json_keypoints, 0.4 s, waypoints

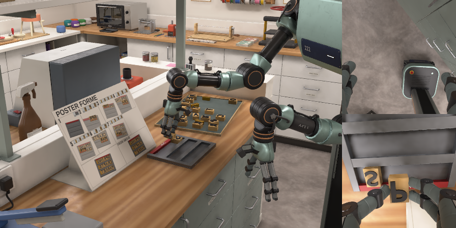R 616 -247 72, 8 -9 -99, 72 69 0, 25, tips 0 -21 145, 12 21 147, -12 21 147. L 497 282 107, 0 0 -100, 0 -100 0, 126, tips 0 75 145, 12 -74 147, -12 -74 147. Base. Camera 1085 1268 760, -28 -89 -36, -95 30 0
{"right": {"points": [605.7, -236.8, 190.7, 599.3, -263.1, 71.6, 632.2, -231.9, 71.6], "thumb": [0.0, -21.4, 145.3], "index": [11.5, 21.1, 146.7], "middle": [-11.5, 21.0, 146.7]}, "left": {"points": [497.5, 282.2, 226.7, 497.3, 209.1, 106.8, 497.3, 355.2, 106.7], "thumb": [0.0, 75.1, 145.4], "index": [11.5, -74.1, 146.5], "middle": [-11.5, -74.1, 146.5]}, "base": [0.0, 0.0, 0.000]}

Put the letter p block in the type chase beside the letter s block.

{"right": {"points": [602.5, -236.9, 169.9, 601.2, -258.5, 50.8, 624.0, -236.9, 50.8], "thumb": [0.0, -11.7, 141.9], "index": [11.5, 12.2, 144.7], "middle": [-11.5, 12.2, 144.7]}, "left": {"points": [497.4, 281.9, 226.7, 497.3, 208.8, 106.8, 497.3, 354.9, 106.7]}}
